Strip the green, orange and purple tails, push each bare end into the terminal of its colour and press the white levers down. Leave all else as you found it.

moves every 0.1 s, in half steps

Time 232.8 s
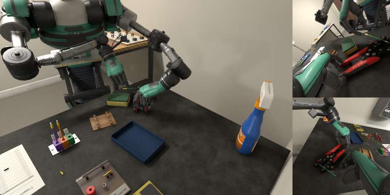C533 R478600437535593514529503404007t515531624i515562625m506544574r490540566l479539559e387561401 L501609400483599496598517507032t513472623i526412626m506440620r490457556l478458551e518561480

L498518502501500506500
hold
Lt512466485
hold
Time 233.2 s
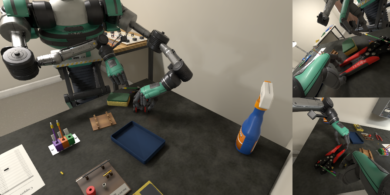C533 R478600437535593514529503404007t515531624i515562625m506544574r490540566l479539559e387561401 L500610400479598496597521507032t514472623i526411626m506440620r490457556l478458551e517562480

hold
hold
hold
R502502500500502500500
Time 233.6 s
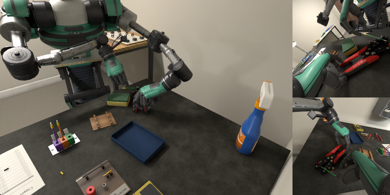C533 R478600437535593514529503404007t515531624i515562625m506544574r490540566l479539559e387561401 L500610400479598496597521506032t515472623i526411626m506440620r490457556l478458551e517562480

R509508507500508500500t500503499i500498499
R515514515500516500500t501510497i501491497m500500498r500500498l500500499 L498514502500500496500
R520518518500520500500t500503500i500498500m500499500r499500500l501500500
R520520518500520500500t501509497i501491497m500500499r500500498l500500499
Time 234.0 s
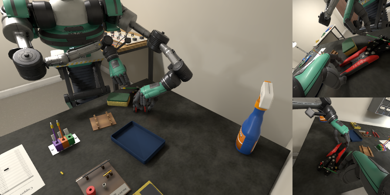C533 R481603440537593510518504402000t515537623i516558624m506543573r490540565l479539559e392564405 L500610400479598496597522506032t515472623i526411626m506440620r490457556l478458551e517562480

R515520513500514498500t502517493i503483493m500500497r500500497l500500497
R509520507t499495502i499505502m500500501r500500501l500500501e508520519
R504520502500502500500t499491503m500500502e497524514
R500520500r500500502l500500502e493524513
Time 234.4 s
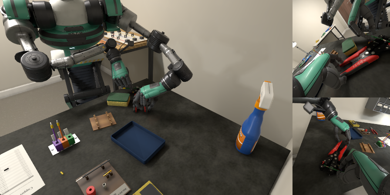C533 R483607441537592508514503401002t515535624i516560625m506544574r490540566l479539559e395568409 L500610400479598496597522506032t515472623i525411626m506440620r490457556l478458551e517562480

R500514500r500500501
hold
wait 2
R498500498
R496502498t500502500i500497500e492512505
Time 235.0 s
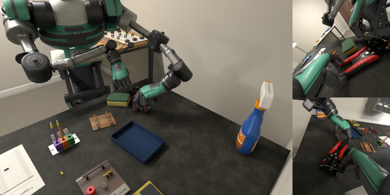C533 R482608441537592508514503401005t515533624i515561626m506544574r490540566l478539559e394569410 L500610400479598496597522506032t515472623i525411626m506440620r490457556l478458551e517562480

Rt500505500i501494500e493514507 Lt511466486i495539492
Ri501494500
Rt500504500i501494500
R500500500t500504500i501494499
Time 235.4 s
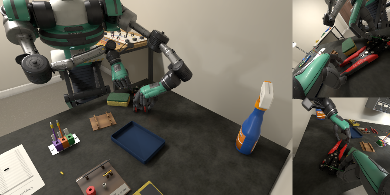C533 R482609441537592508514503401000t515537624i516555626m506544574r490540566l478539559e393571411 L500610401479598496598521506032t516472623i525411626m506440620r490457556l478458551e517562480

Rt500504500
Rt500502499
Rt501506497i501492497m500500497r500500497l501500498
hold
Ri501491497m500500497r500500497l501500497
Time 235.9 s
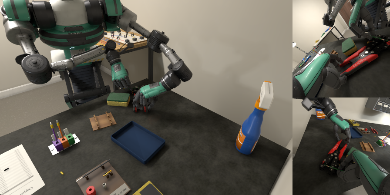C533 R482609441537592508514503401000t515539624i516553626m506544571r490540564l479539558e393571411 L500610400479598496598521506032t516472623i525411626m506440620r490457556l478458551e517562480

Ri501492498m500500497r500500497
Rm500500497r500500497l500500498
Rm500500497r500500497l500500498
hold
Rm500500497r500501498l500501498
